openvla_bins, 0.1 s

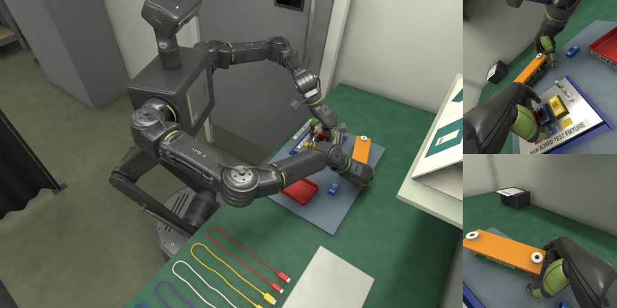R 425 73 980, 24 30 92, 90 28 -32, 46, tips 15 5 124, 15 89 126, 6 44 74, -10 40 66, -22 39 59. L 339 -60 1085, 4 69 72, -78 -43 46, 35, tips 15 -12 124, 15 -81 126, 6 -44 74, -10 -40 66, -21 -39 60. Base. Camera 804, -4 -70 -72

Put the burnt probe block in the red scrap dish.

128 128 128 128 128 128 122 128 128 128 128 128 128 128 128 128 128 128 128 128 128 128 128 128 128 128 128 128 80 128 128 128 128 129 128 128 128 128 128 128 128 128 128 128 128 128 128
